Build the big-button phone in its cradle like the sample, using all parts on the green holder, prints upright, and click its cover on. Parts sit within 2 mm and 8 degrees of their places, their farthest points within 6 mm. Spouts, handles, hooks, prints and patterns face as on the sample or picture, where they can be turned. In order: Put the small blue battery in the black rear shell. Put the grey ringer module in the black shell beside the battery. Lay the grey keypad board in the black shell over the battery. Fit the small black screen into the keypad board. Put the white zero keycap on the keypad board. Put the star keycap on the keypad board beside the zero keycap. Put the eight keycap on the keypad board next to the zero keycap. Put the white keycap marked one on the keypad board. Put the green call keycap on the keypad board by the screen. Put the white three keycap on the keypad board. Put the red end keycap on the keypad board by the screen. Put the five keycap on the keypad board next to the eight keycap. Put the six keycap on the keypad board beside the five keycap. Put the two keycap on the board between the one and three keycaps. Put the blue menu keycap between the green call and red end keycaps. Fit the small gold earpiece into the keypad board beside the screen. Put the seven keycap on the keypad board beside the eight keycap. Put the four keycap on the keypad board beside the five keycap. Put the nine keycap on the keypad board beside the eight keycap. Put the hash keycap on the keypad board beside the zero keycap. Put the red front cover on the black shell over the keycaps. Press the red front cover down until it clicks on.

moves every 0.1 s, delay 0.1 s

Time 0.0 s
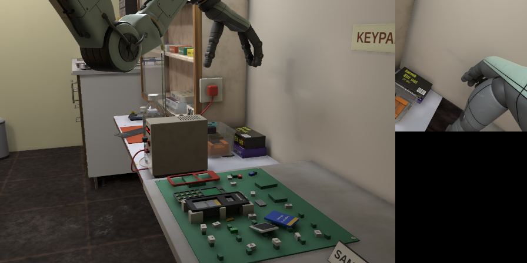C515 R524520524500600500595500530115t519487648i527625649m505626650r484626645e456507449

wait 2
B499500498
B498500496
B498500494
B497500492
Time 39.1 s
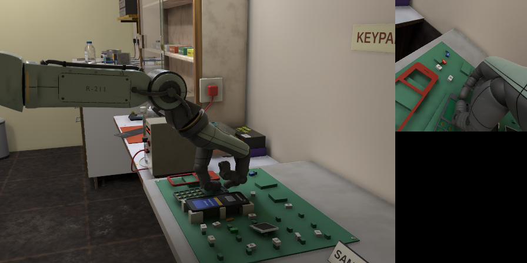C515 R514581436503600501594497534000t522543629i524568631m508552580r487549571e407507389

Rm500501497r500501497
hold
hold
R500495500m500501499r500501499
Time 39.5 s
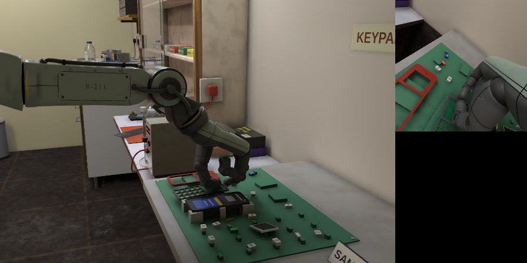C515 R514580436503600501594497534000t522543629i524568631m508553576r487551568e407507389

R501490499
R504487493500501500500
R508486485499502500500
R512490477499502500500
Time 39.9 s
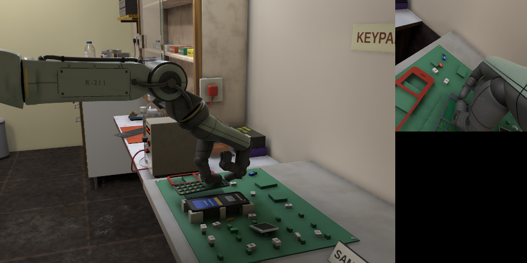C515 R514576435503600501594497534000t522543629i524568631m508554575r487551567e407507389

R515495473499502499500
R515499474498503499500
R513501478
R508505487499501500500
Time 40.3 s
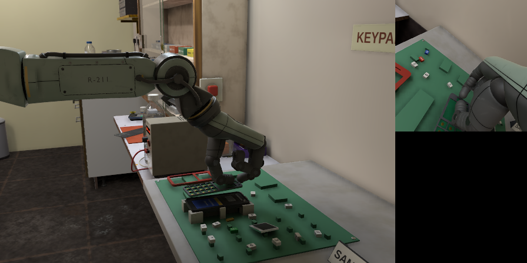C515 R520573424504600499595497530000t522543629i524568631m508554575r487551567e408507390

R503507494499501500500
R500505498
hold
hold
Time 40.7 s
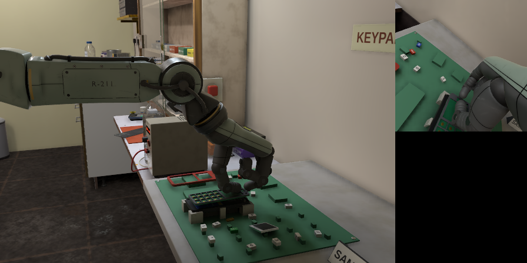C515 R522576421503600498596497529000t522543629i524568631m508554575r487551567e410507390

R500502500
R500504499
R500504499
R500503499
